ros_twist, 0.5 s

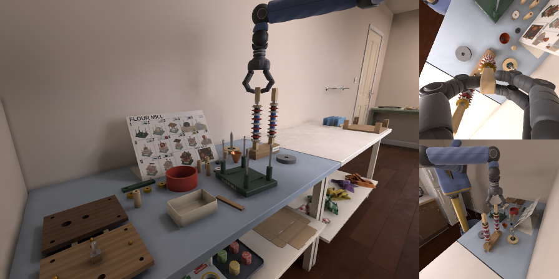R 156 -943 357, 0 0 -100, 85 -53 0, 21, tips 0 -24 158, 15 19 160, -15 19 160. Base. Camera 608 9 376, -19 -95 -25, -98 20 -1

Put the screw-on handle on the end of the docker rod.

twist: {linear: {x: -0.005, y: -0.003, z: -0.001}, angular: {x: 0.00, y: 0.02, z: -1.75}}
gripper: {position: 0.006}
thumb: {thumb_x: 0.000, thumb_y: 0.000, thumb_z: 0.000}
index: {index_x: 0.000, index_y: 0.003, index_z: -0.002}
middle: {middle_x: 0.000, middle_y: 0.000, middle_z: 0.000}
cmd_vel: {linear: {x: 0.000, y: 0.000}, angular: {z: 0.000}}
